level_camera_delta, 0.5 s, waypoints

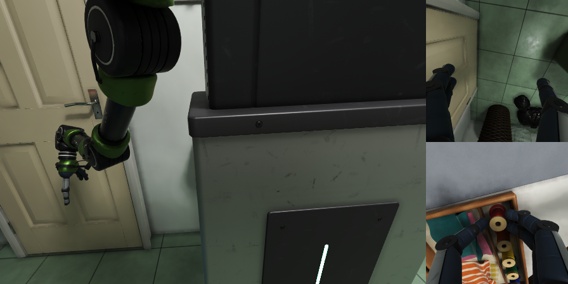R 254 372 903, 0 100 0, -10 0 -99, 26, tips 0 -22 145, 12 21 146, -12 21 146. L -611 498 721, -11 99 11, 10 12 -99, 126, tips 0 75 145, 12 -74 147, -12 -74 147. Base. Camera 1200, -1 39 92, 100 4 0

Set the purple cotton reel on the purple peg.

R497472502499501500503t500499500i500501500m500501500 L500500500 B500500500
